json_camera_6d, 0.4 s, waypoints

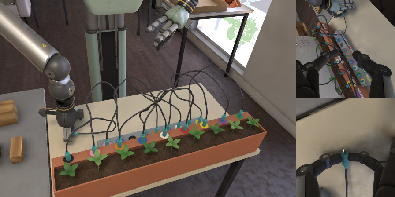R -295 140 902, -8 75 66, -9 -66 74, 7, tips 0 -14 128, 23 92 138, 0 10 130, -23 91 138. L 36 -193 837, -58 80 15, 25 0 97, 27, tips 0 23 145, 23 -103 129, 0 -22 146, -23 -98 133. Base. Camera 711, 7 -76 -64
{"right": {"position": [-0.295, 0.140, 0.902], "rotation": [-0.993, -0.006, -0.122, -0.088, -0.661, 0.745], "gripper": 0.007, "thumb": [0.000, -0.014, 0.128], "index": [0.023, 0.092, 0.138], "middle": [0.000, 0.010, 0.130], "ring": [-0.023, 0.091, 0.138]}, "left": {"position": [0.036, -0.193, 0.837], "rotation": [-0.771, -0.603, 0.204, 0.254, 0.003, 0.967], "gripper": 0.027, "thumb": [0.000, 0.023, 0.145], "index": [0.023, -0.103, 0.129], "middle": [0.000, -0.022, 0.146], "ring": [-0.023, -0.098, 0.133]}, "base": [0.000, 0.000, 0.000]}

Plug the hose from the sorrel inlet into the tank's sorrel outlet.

{"right": {"position": [-0.305, 0.090, 0.903], "rotation": [-0.990, 0.028, -0.137, -0.126, -0.604, 0.787], "gripper": 0.000, "thumb": [0.000, 0.002, 0.117], "index": [0.023, 0.089, 0.140], "middle": [0.000, -0.015, 0.110], "ring": [-0.023, 0.081, 0.143]}, "left": {"position": [0.007, -0.194, 0.838], "rotation": [-0.758, -0.652, -0.031, 0.013, -0.062, 0.998], "gripper": 0.027, "thumb": [0.000, 0.023, 0.145], "index": [0.023, -0.103, 0.129], "middle": [0.000, -0.022, 0.146], "ring": [-0.023, -0.102, 0.129]}, "base": [0.000, 0.000, 0.000]}
